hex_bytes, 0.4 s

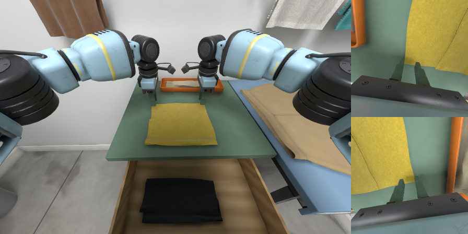R 120 321 432, 0 100 -1, -2 1 100, 28. L -97 319 421, 0 100 1, 0 1 -100, 28. Base. Head 0 45. Camera 1154, 0 71 71, 100 0 0

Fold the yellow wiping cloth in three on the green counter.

7E682F8C77E381D81CBF17E87F28D780481D7E4BDD800800800800800
